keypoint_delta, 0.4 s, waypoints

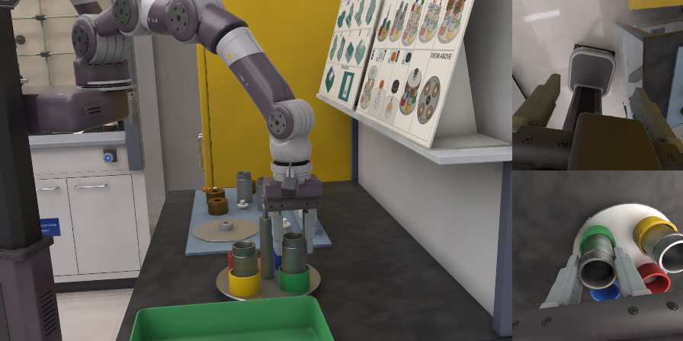R 51 350 894, 0 100 1, -100 0 -9, 42. L -429 211 1627, 0 100 0, 96 0 -29, 94. Base. Camera 442, -1 23 97, 100 4 0

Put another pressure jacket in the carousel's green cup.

R500512501490499499510499500 L500500500500500500500500500 B500500500
